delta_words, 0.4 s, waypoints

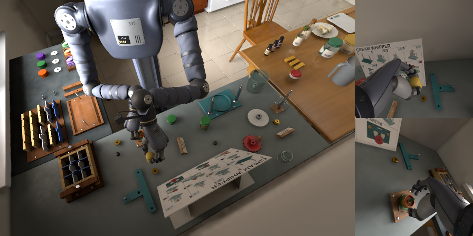R -225 839 408, 0 100 0, -30 0 -96, 42, tips 9 17 123, 24 76 125, 6 74 124, -10 42 57, -22 41 52. L -128 663 220, -29 91 -31, -72 0 69, 24, tips 15 -25 124, 23 -63 125, 6 -65 125, -10 -43 56, -22 -42 51. Base. Camera 1655, -3 86 50, 100 4 0

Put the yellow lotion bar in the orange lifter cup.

R left 40 up 47 near 46 tipnear 5 cw 6 tipright 6 open 18t505492501i500508500m500510501r500499506l501498505 L left 1 down 1 away 2 tipaway 0 close 15t501485496i500507498m500507497r500500500l500500500 B500500499
